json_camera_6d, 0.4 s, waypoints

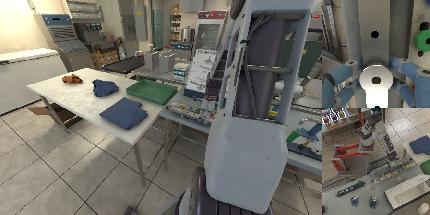R 262 69 713, 1 79 61, 49 -53 69, 30, tips 18 -23 146, 18 23 145, -18 23 145, -18 -23 146. Base. Head -31 37. Camera 1388, 0 -80 -60
{"arm": {"position": [0.262, 0.069, 0.713], "rotation": [-0.871, -0.294, 0.393, 0.491, -0.532, 0.690], "gripper": 0.030, "thumb": [0.018, -0.023, 0.146], "index": [0.018, 0.023, 0.145], "middle": [-0.018, 0.023, 0.145], "ring": [-0.018, -0.023, 0.146]}, "base": [0.000, 0.000, 0.000], "head": [-0.541, 0.643]}

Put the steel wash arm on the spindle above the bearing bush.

{"arm": {"position": [0.264, 0.042, 0.697], "rotation": [-0.871, -0.295, 0.393, 0.491, -0.533, 0.689], "gripper": 0.015, "thumb": [0.018, 0.001, 0.135], "index": [0.018, -0.011, 0.129], "middle": [-0.018, -0.010, 0.130], "ring": [-0.018, 0.010, 0.130]}, "base": [0.000, 0.000, 0.000], "head": [-0.541, 0.643]}
